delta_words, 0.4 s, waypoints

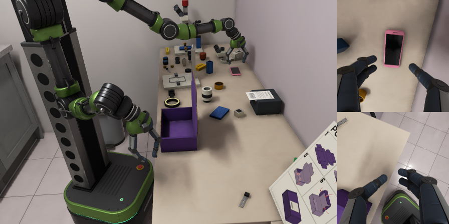R -113 601 686, 18 93 -33, -87 -1 -49, 23, tips 0 -21 146, 12 19 146, -12 20 146. L 367 643 1552, 0 100 0, 100 0 -5, 70, tips 0 44 145, 12 -43 147, -12 -43 147. Base. Camera 1482, -4 53 84, 100 8 0

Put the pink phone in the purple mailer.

R right 0 tipaway 0 close 1t500500500i500500500m500500500 L down 62 near 10 cw 1 open 1t500501500i500499500m500499500 B500500500
